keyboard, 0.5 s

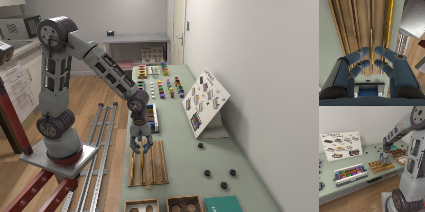R -88 631 694, 0 100 0, -100 0 -9, 12, tips 18 -14 147, 18 14 146, -18 14 146, -18 -14 146. Base. Camera 708, -1 50 86, 100 1 0

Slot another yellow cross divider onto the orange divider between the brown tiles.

> d1 f25 s6 x12 thumb 0 7 -3 index 0 -10 -3 middle 0 -10 -3 ring 0 9 -3
